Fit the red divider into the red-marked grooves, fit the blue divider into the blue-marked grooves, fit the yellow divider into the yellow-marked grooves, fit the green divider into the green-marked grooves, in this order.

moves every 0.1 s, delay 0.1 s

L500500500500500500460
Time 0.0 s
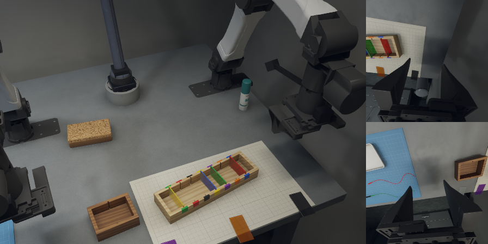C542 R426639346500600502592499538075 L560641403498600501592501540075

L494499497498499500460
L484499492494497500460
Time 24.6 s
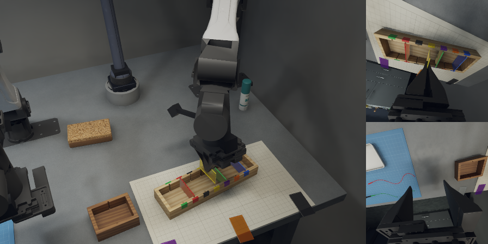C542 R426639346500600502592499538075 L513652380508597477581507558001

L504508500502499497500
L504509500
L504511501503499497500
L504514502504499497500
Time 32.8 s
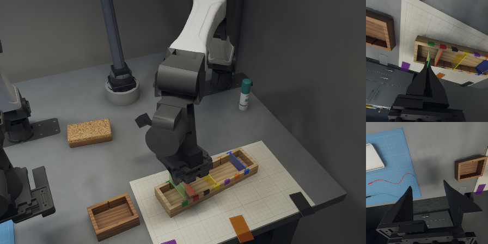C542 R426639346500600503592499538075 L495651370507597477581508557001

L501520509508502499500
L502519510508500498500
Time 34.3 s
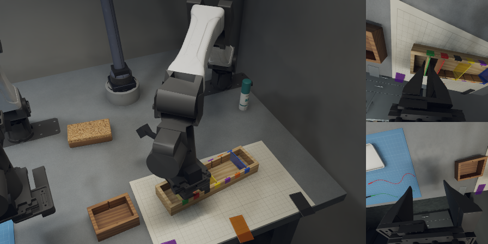C542 R426639346500600503592499538075 L496659371508599486581502558022

L499473495493500502500
L498463494491500502500
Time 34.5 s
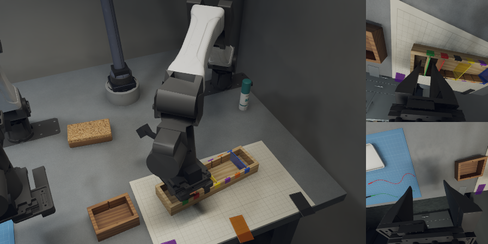C542 R426639346500600503592499538075 L496659371507599486581502558026

L497452492488500503500
L498441492485500504500
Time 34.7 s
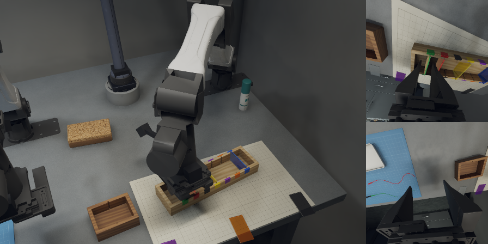C542 R426639346500600503592499538075 L495657371507599484582503558026

L499436492484500504500
L500438494485500504500
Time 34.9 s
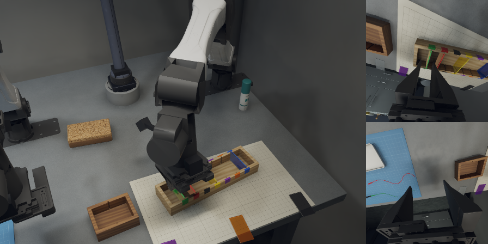C542 R426639346500600503592499538075 L495652370506598480581507558026

L500446497487500503500
L499459498490500503500
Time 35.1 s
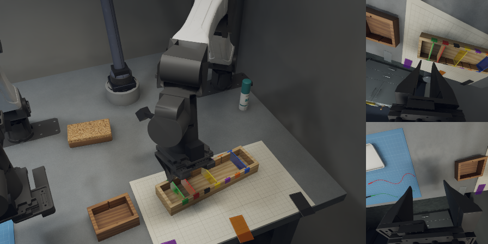C542 R426639346500600503592499538075 L495644369504596473581512557026

L499470499
hold
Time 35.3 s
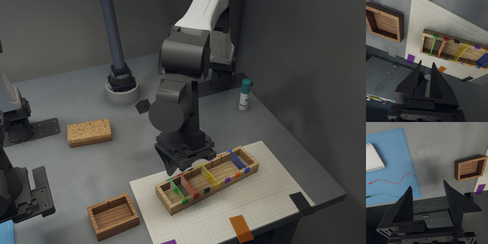C542 R426639346500600503592499538075 L495640369503595470581515557026

L500482499
L500483499496500501500
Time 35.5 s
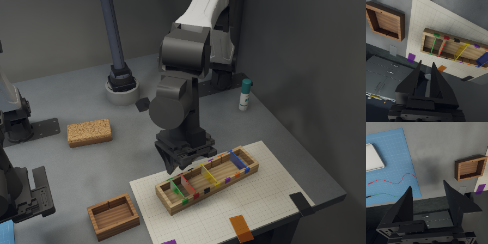C542 R426639346500600503592499538075 L495640369503595469581516556026

hold
hold
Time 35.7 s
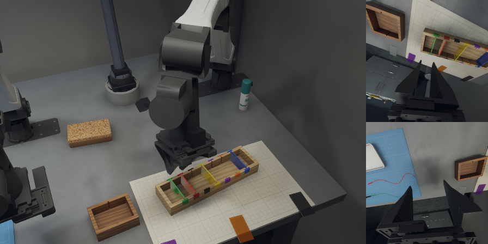C542 R426639346500600503592499538075 L495640369503595469581516556026

hold
hold
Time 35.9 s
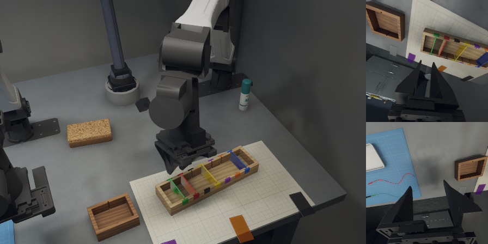C542 R426639346500600503592499538075 L495640369503595469581516556026

hold
hold
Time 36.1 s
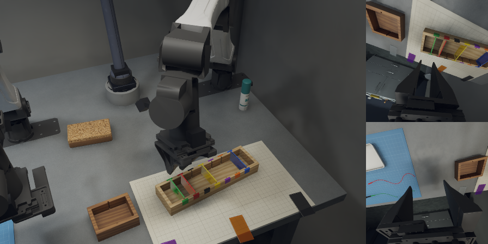C542 R426639346500600503592499538075 L495640369503595469581516556026

done
